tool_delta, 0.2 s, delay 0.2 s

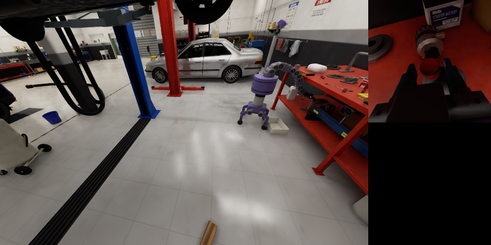R 2088 1018 1868, 85 45 -27, -30 0 -95, 54. Base. Camera 1580, -4 58 81, 100 7 0

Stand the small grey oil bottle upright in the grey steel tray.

R499500500500500500446 B500500500
